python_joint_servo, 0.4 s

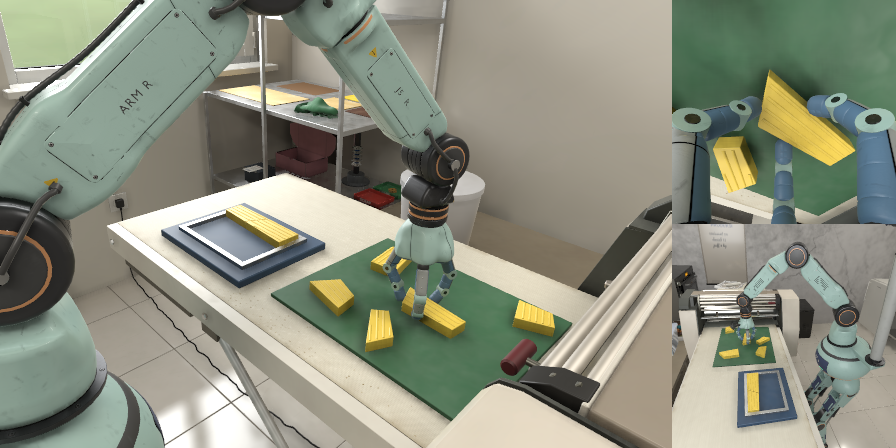R joints 23 34 98 3 41 65, 469 -207 30, 0 -1 -100, 0 -100 1, 46, tips 0 -30 146, 28 16 146, -27 15 146. Torso joints 290. Base. Camera -151 -505 495, 71 55 -44, 62 -78 4
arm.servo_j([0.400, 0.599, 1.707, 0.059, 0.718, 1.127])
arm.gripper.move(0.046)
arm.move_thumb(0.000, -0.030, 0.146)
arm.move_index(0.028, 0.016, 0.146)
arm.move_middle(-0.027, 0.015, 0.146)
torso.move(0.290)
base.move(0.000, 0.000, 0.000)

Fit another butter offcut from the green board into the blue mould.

arm.servo_j([0.385, 0.537, 1.717, 0.055, 0.768, 1.075])
arm.gripper.move(0.031)
arm.move_thumb(0.000, -0.027, 0.146)
arm.move_index(0.022, 0.013, 0.145)
arm.move_middle(-0.022, 0.013, 0.145)
